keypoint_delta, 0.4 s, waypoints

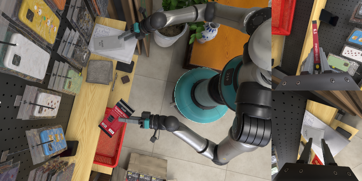R -73 956 388, -71 70 -6, 69 72 8, 31. L -72 913 -21, -95 28 9, -30 -90 -32, 16. Camera 1002, -1 99 12, 100 1 0

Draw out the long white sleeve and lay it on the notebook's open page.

R512499505503504494504503494 L500500500504515506495486495
